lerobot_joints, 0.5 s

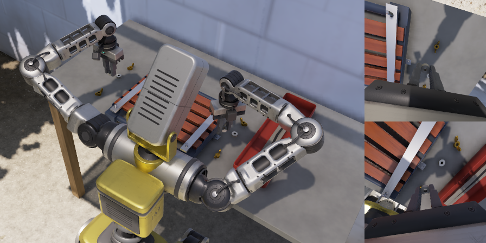R joints 125 34 -100 114 -60 87 30, 349 -93 927, 1 0 -100, 73 -68 0, 21. L joints -18 106 35 104 108 -101 20, 362 414 929, 1 0 -100, 5 100 0, 21. Torso joints 238. Base. Camera -589 -440 1992, 60 33 -73, 52 -85 4
{"right_j1.pos": 124.9, "right_j2.pos": 33.5, "right_j3.pos": -100.4, "right_j4.pos": 113.6, "right_j5.pos": -60.1, "right_j6.pos": 87.5, "right_j7.pos": 29.5, "right_grip.pos": 19, "left_j1.pos": -18.4, "left_j2.pos": 105.6, "left_j3.pos": 35.4, "left_j4.pos": 103.8, "left_j5.pos": 108.4, "left_j6.pos": -101.4, "left_j7.pos": 20.0, "left_grip.pos": 19, "t1.pos": 238.2, "forward.pos": 0.0, "left.pos": 0.0, "turn_left.pos": 0.0}

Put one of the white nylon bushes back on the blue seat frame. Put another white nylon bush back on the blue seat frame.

{"right_j1.pos": 130.1, "right_j2.pos": 20.7, "right_j3.pos": -93.8, "right_j4.pos": 121.0, "right_j5.pos": -52.1, "right_j6.pos": 80.8, "right_j7.pos": 48.5, "right_grip.pos": 0, "left_j1.pos": -8.2, "left_j2.pos": 99.5, "left_j3.pos": 38.4, "left_j4.pos": 128.2, "left_j5.pos": 117.0, "left_j6.pos": -106.6, "left_j7.pos": 43.3, "left_grip.pos": 0, "t1.pos": 238.0, "forward.pos": -0.1, "left.pos": 0.0, "turn_left.pos": 0.0}
